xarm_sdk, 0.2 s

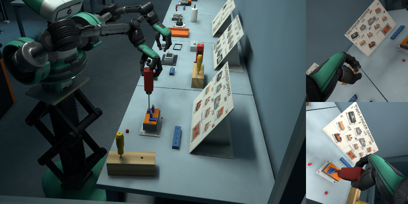R 468 78 278, 4 -35 -94, 96 28 -7, 37, tips 11 18 125, 22 69 125, 7 71 126, -10 43 56, -21 37 54. L 400 377 277, 1 0 -100, -100 1 -1, 11, tips 15 -35 125, 24 -63 126, 7 -58 125, -9 -41 61, -21 -39 55. Base. Camera 975 -943 883, -36 75 -55, 90 43 0
right.set_servo_cartesian([468.4, 77.8, 278.3, -175.8, 20.1, 107.8])
right.set_gripper_position(331)
right.move_thumb(11.3, 17.7, 124.7)
right.move_index(22.0, 69.3, 124.5)
right.move_middle(6.7, 71.0, 125.8)
right.move_ring(-10.4, 42.9, 56.2)
right.move_little(-21.1, 37.5, 54.2)
left.set_servo_cartesian([400.0, 376.9, 277.5, -179.4, -0.2, -90.4])
left.set_gripper_position(94)
left.move_thumb(14.6, -34.7, 124.5)
left.move_index(23.7, -62.9, 126.3)
left.move_middle(6.8, -57.8, 125.3)
left.move_ring(-9.5, -41.1, 60.9)
left.move_little(-20.5, -38.5, 54.9)
base.move(0.0, 0.0, 0.0)

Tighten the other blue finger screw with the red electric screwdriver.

right.set_servo_cartesian([468.2, 77.7, 274.5, -175.7, 20.1, 107.9])
right.set_gripper_position(198)
right.move_thumb(12.2, 34.6, 121.9)
right.move_index(21.9, 63.0, 123.3)
right.move_middle(5.6, 61.3, 122.6)
right.move_ring(-10.6, 43.1, 55.7)
right.move_little(-20.5, 37.5, 54.5)
left.set_servo_cartesian([400.0, 376.9, 277.4, -179.5, -0.2, -90.4])
left.set_gripper_position(92)
left.move_thumb(14.5, -34.6, 124.6)
left.move_index(23.7, -62.8, 126.3)
left.move_middle(6.8, -57.3, 125.3)
left.move_ring(-9.6, -41.1, 60.9)
left.move_little(-20.8, -39.3, 54.7)
base.move(-0.1, 0.0, 0.0)
